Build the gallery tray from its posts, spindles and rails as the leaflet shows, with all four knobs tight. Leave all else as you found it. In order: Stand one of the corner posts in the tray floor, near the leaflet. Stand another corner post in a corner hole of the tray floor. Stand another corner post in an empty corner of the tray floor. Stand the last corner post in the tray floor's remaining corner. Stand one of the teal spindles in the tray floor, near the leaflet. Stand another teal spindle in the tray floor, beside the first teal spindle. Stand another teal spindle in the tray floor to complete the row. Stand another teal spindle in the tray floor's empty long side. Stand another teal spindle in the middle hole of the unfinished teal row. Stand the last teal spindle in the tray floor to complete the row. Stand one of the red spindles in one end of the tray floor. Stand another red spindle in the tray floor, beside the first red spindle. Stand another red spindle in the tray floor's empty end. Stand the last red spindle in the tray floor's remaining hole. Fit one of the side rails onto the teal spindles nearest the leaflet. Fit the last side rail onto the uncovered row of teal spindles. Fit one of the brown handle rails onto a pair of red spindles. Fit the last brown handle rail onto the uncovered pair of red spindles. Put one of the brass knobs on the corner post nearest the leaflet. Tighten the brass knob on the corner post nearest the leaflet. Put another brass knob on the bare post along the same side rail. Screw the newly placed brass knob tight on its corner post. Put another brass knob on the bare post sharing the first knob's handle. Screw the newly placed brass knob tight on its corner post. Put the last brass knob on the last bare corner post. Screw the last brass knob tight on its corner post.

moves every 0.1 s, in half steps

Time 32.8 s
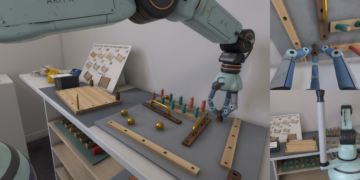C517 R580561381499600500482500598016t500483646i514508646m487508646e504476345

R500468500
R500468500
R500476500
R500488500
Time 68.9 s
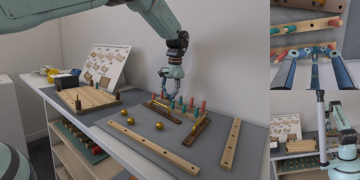C517 R542560421500600500482500598009t500487646i511506646m490506646e485463364

R500472500
R500466500
R498472499
R500482500
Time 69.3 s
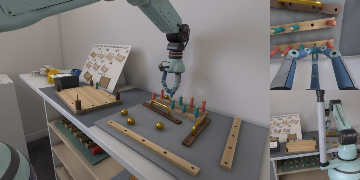C517 R542553421500600500482500598009t500487646i511506646m490506646e484460363

R500492500
hold
hold
R494476501
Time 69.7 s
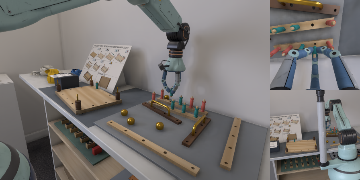C517 R542552421499600499482500598009t500487646i511506646m490506646e484460363

R482452506
R453452515
R422468527
R405488533
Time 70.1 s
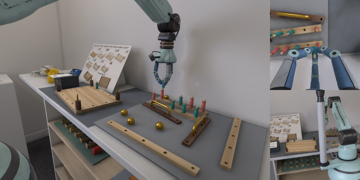C517 R530544425500600500482500598009t500487646i511506646m490506646e478451363

R399504534
R402512533
R399514534
R399514534
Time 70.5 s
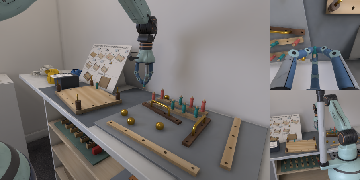C517 R508546433500600499482501598009t500487646i511506646m490506646e467445366

R401512535
R401512535
R399514534
R399514534
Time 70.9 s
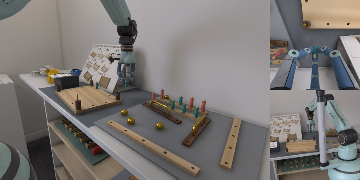C517 R488549440500600499482501598009t500487646i511506646m490506646e457443370

R402512533
R399512534
R402514533
R414516529
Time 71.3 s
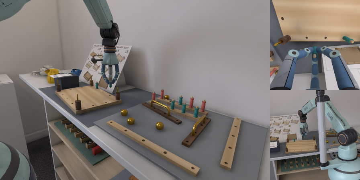C517 R464552448500600499482501598009t500487646i511506646m490506646e448443375

R429518524
R454522517
R479524508
R493514503
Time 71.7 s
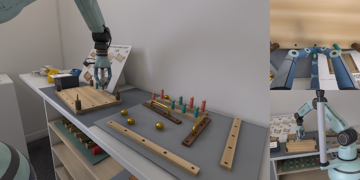C517 R456557451500600499482501598009t500487646i511506646m490506646e443446378

hold
Rt500511495i486494492m512492493
hold
hold
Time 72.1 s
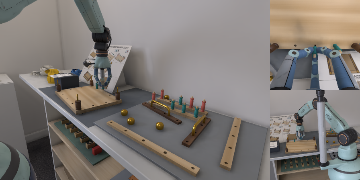C517 R456557451500600499482501598009t500487646i510506646m489506646e443447378

R500508500
R500514500
R500514500
R500512500
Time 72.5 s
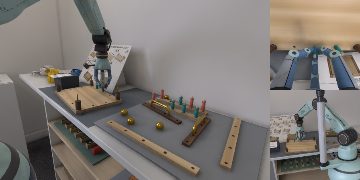C517 R456559451500600499482501598009t500487646i510506646m489506647e443448379

R498514499
R500512500
R499506502
hold
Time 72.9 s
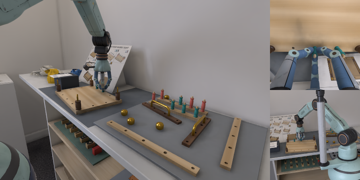C517 R456561451500600499482501598009t500487646i510506646m489506646e444449380

R500502500
hold
Rt500508496i490494494m510494494
Rt500503499i496498498m504498498
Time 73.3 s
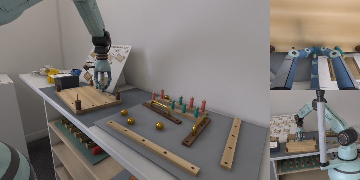C517 R456561451500600499482501598009t500487646i511506646m489506646e444449380

Rt500499500i501501500m499500500
Rt500497500i503502500m497501500
Rt500495500i504502500m496502500
R500500500t500493500i506504500m493504500
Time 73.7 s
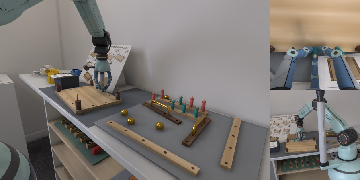C517 R456561451500600499482501598017t500483647i514508646m486508647e444449380

Rt500495500i505503500m495503500
Rt500498500i503502500
R500496500
R501474498
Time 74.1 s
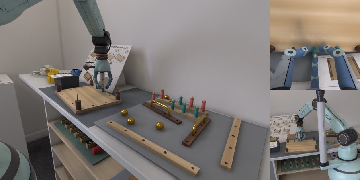C517 R456560451500600499482501598025t500480647i517511646m482510647e444449380

R505450496
R523432486
R546428472
R567450459
